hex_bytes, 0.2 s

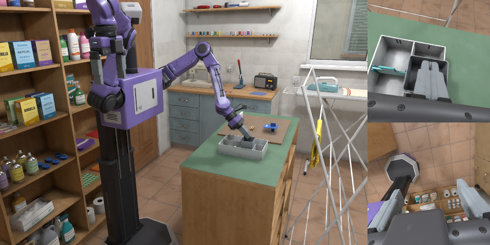R -231 156 875, 0 100 0, -47 0 -88, 94. L 334 576 1395, 64 70 -32, -45 0 -90, 3. Base. Camera 690, -1 33 94, 100 2 0

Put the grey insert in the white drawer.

8008008008008008000007D37FD821800800800FFF800800800
